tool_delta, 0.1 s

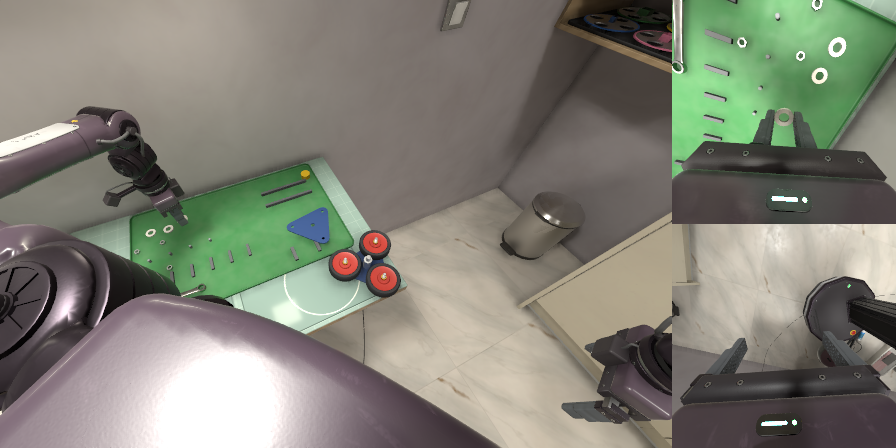R 408 500 50, 0 100 0, -70 0 -71, 110. L -432 586 447, 0 100 1, -62 -1 78, 27. Base. Head 30 54. Camera 1472, 0 81 59, 100 0 0

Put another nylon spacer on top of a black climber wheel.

R500499500 L471460487501501501473 B500500500 E500500
